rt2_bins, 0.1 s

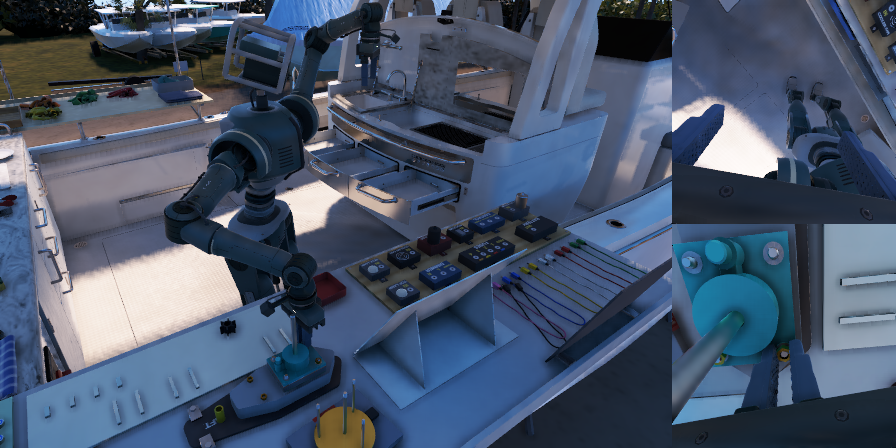R 377 -554 92, 0 0 -100, -85 52 0, 13. L 312 276 536, 0 0 -100, 0 -100 0, 110. Base. Camera 689 -1257 865, -27 82 -51, 95 31 0

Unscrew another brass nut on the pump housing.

0 128 128 128 128 128 169 234 128 128 128 128 128 128 0 128 128 128
